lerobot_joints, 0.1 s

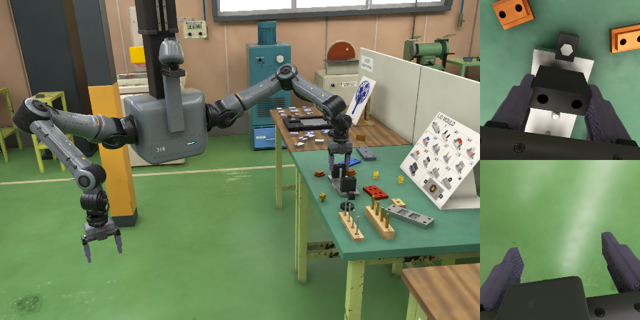R joints -36 127 8 124 -46 7 142, 363 -394 782, 0 0 -100, 0 -100 0, 94. L joints -22 120 -2 87 -64 29 74, 404 623 885, 0 0 -100, 42 91 0, 58. Torso joints 268. Base. Camera 1660 -510 1574, -83 43 -36, 47 88 -4
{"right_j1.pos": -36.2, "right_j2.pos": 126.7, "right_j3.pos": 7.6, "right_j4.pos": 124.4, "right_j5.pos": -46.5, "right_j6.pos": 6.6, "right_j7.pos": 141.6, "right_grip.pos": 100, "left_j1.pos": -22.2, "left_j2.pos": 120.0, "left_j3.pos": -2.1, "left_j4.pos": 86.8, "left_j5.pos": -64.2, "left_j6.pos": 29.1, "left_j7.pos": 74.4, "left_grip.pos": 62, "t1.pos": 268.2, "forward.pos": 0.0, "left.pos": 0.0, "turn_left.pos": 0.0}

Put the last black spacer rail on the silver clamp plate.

{"right_j1.pos": -36.3, "right_j2.pos": 126.8, "right_j3.pos": 7.8, "right_j4.pos": 124.4, "right_j5.pos": -46.4, "right_j6.pos": 6.6, "right_j7.pos": 141.7, "right_grip.pos": 100, "left_j1.pos": -22.6, "left_j2.pos": 119.8, "left_j3.pos": -2.0, "left_j4.pos": 86.7, "left_j5.pos": -64.0, "left_j6.pos": 29.0, "left_j7.pos": 74.4, "left_grip.pos": 51, "t1.pos": 268.4, "forward.pos": -0.1, "left.pos": 0.0, "turn_left.pos": 0.0}
